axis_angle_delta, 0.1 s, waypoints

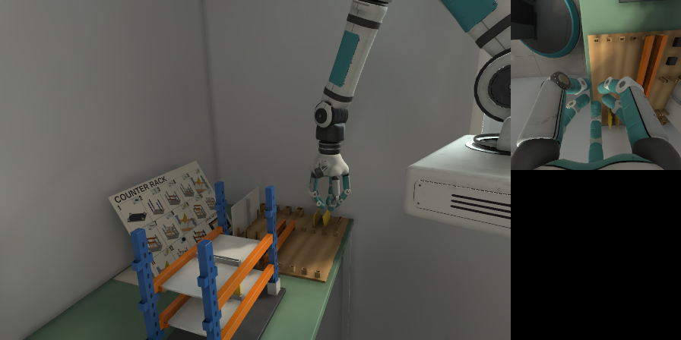R 465 -45 1022, 2 2 -100, 81 -58 1, 26, tips 0 -26 145, 18 -6 145, 11 15 145, -11 15 145, -18 -6 144. Base. Camera -13 699 1368, 69 -67 -26, -71 -71 -5

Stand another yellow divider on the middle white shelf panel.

position: 4.7 -6.7 -2.7; rotation: -0.01 0.05 -1.00 10.8; gripper: 2.8; thumb: 0.0 0.3 0.0; index: 0.1 0.0 0.0; middle: 0.0 0.1 0.0; ring: 0.0 0.1 0.0; little: -0.1 0.0 0.0
base: 0.1 0.0 0.0
